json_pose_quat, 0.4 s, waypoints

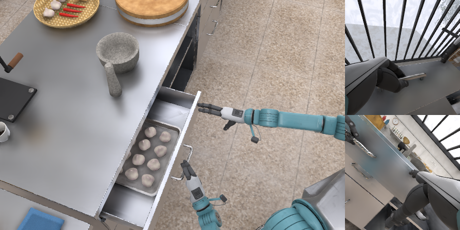R 637 113 37, 38 39 -84, 58 60 55, 96, tips 15 -12 123, 27 143 97, 4 152 103. L 511 316 52, 98 -3 -20, -21 -20 -96, 0, tips 16 -44 123, 20 -58 125, 6 -47 123. Camera 125 532 1126, 48 -21 -85, -42 -91 -1
{"right": {"position": [0.637, 0.113, 0.037], "rotation": [0.108, 0.359, 0.888, 0.264], "gripper": 0.096, "thumb": [0.015, -0.012, 0.123], "index": [0.027, 0.143, 0.097], "middle": [0.004, 0.152, 0.103]}, "left": {"position": [0.511, 0.316, 0.052], "rotation": [0.389, -0.594, 0.499, -0.497], "gripper": 0.000, "thumb": [0.016, -0.044, 0.123], "index": [0.020, -0.058, 0.125], "middle": [0.006, -0.047, 0.123]}}

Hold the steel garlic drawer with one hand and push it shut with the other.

{"right": {"position": [0.640, 0.117, 0.040], "rotation": [0.099, 0.361, 0.894, 0.248], "index": [0.026, 0.144, 0.097], "middle": [0.003, 0.156, 0.098]}, "left": {"position": [0.510, 0.315, 0.055], "rotation": [0.390, -0.592, 0.499, -0.498], "thumb": [0.017, -0.074, 0.106], "index": [0.020, -0.036, 0.114], "middle": [0.005, -0.040, 0.119]}}
